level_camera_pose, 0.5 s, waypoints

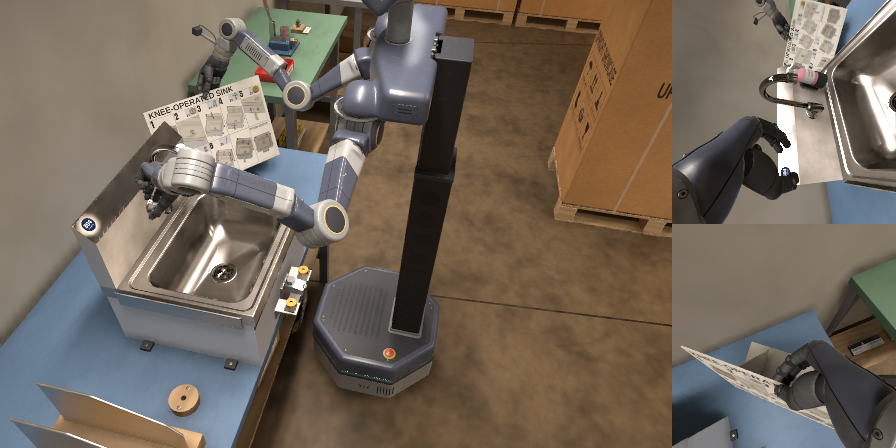R -428 857 1512, -17 71 -68, -56 50 66, 0, tips 15 39 124, 24 50 124, 7 51 125, -10 43 56, -22 42 51. L -376 713 799, -57 82 -7, 26 10 -96, 37, tips 15 -21 124, 24 -73 125, 6 -73 125, -10 -41 66, -22 -39 60. Base. Camera 1927, 1 69 72, 100 -2 0
R393714628483571432444550566000t500500500i500500500m500500500r500500500l500500500 L406678450443582493526510404037t500500500i500500500m500500500r500500500l500500500 B500500500

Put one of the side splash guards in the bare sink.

R409714620511571430422550538001t505536480i496488494m497480487r500501499 Lt500501500i501500500
